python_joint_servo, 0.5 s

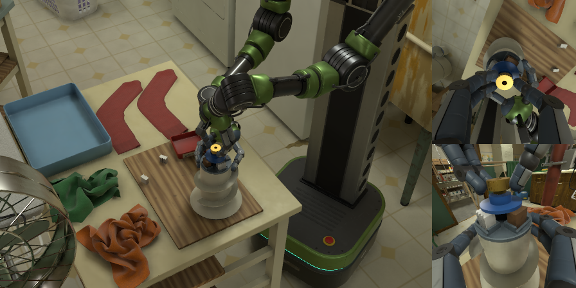R joints 0 1 75 88 -64 -6, 620 -67 158, 90 41 -17, 42 -91 0, 81, tips 0 -50 145, 12 48 146, -12 49 146. L joints -22 34 71 35 -88 119, 626 -63 229, 0 2 -100, 4 -100 -2, 25, tips 0 24 145, 12 -18 146, -12 -18 146. Torso joints 745. Base. Camera 1493 620 1309, -56 -44 -70, -62 79 0
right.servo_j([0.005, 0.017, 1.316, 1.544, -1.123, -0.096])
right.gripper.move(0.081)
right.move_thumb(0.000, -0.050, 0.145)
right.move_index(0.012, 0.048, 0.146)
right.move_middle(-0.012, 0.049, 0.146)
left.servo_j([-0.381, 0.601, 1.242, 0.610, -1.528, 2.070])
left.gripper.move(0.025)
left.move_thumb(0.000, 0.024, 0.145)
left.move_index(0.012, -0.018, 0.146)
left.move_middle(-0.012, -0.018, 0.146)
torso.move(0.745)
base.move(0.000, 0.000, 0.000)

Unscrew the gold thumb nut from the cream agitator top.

right.servo_j([0.004, 0.015, 1.313, 1.541, -1.122, -0.092])
right.gripper.move(0.066)
right.move_thumb(0.000, -0.019, 0.141)
right.move_index(0.012, 0.024, 0.144)
right.move_middle(-0.012, 0.023, 0.144)
left.servo_j([-0.368, 0.707, 1.057, 0.706, -1.761, 1.648])
left.gripper.move(0.004)
left.move_thumb(0.000, 0.016, 0.143)
left.move_index(0.012, -0.010, 0.144)
left.move_middle(-0.012, -0.011, 0.144)
